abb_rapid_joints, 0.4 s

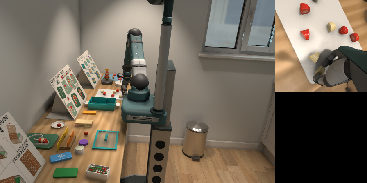R joints 76 36 113 32 -9, 171 -396 888, -24 55 -80, 32 -73 -60, 4, tips 16 41 125, 16 76 108, 6 44 74. Torso joints 668. Base. Camera 31 1397 1621, 2 -93 -36, -100 -5 6
MoveAbsJ [75.6,35.7,112.6,31.5,-9.2], vmax, fine, tool0;
g_MoveTo 4.2;
Set_thumb [15.8,40.7,124.5];
Set_index [16.1,76.1,107.7];
Set_middle [6.1,43.6,74.1];
Set_torso [668.0];
Set_base [0.0,0.0,0.0];

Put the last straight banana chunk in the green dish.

MoveAbsJ [75.6,35.5,112.5,31.9,-9.2], vmax, fine, tool0;
g_MoveTo 0.0;
Set_thumb [17.0,47.6,122.5];
Set_index [16.1,74.3,107.5];
Set_middle [6.1,43.6,74.2];
Set_base [-0.1,0.0,0.0];
